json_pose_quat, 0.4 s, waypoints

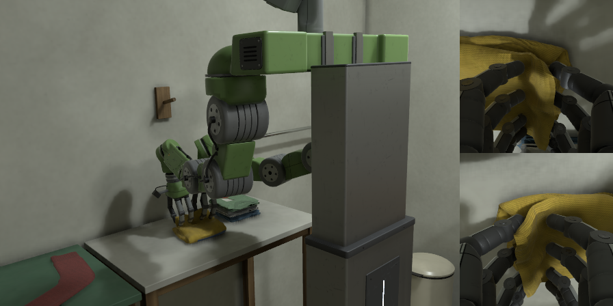R 587 -51 49, -2 12 -99, -99 14 4, 22, tips 19 -19 147, 18 19 147, -18 18 147, -18 -18 147. L 600 35 50, -4 -11 -99, 99 -13 -3, 25, tips 18 21 147, 18 -21 147, -18 -20 147, -18 20 147. Base. Camera -649 823 579, 76 -62 -20, -64 -77 -4
{"right": {"position": [0.587, -0.051, 0.049], "rotation": [0.032, -0.655, 0.753, 0.054], "gripper": 0.022, "thumb": [0.019, -0.019, 0.147], "index": [0.018, 0.019, 0.147], "middle": [-0.018, 0.018, 0.147], "ring": [-0.018, -0.018, 0.147]}, "left": {"position": [0.600, 0.035, 0.050], "rotation": [0.026, 0.749, 0.660, -0.053], "gripper": 0.025, "thumb": [0.018, 0.021, 0.147], "index": [0.018, -0.021, 0.147], "middle": [-0.018, -0.020, 0.147], "ring": [-0.018, 0.020, 0.147]}, "base": [0.000, 0.000, 0.000]}

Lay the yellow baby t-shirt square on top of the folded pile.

{"right": {"position": [0.593, -0.050, 0.049], "rotation": [0.028, -0.659, 0.749, 0.057], "gripper": 0.039, "thumb": [0.019, -0.028, 0.146], "index": [0.018, 0.027, 0.146], "middle": [-0.018, 0.027, 0.147], "ring": [-0.018, -0.027, 0.147]}, "left": {"position": [0.604, 0.034, 0.048], "rotation": [0.023, 0.746, 0.663, -0.056], "gripper": 0.040, "thumb": [0.019, 0.028, 0.147], "index": [0.018, -0.028, 0.147], "middle": [-0.018, -0.028, 0.147], "ring": [-0.018, 0.028, 0.146]}}
